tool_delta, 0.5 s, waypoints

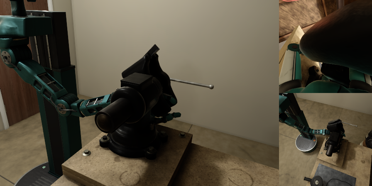R 135 350 677, 77 -26 -59, -59 -64 -49, 52, tips 0 -34 152, 29 17 152, -29 17 152. Camera 1372, 1 38 92, 100 -3 0

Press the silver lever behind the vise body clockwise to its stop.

R495508497476485500514t500493500i506504500m494504500
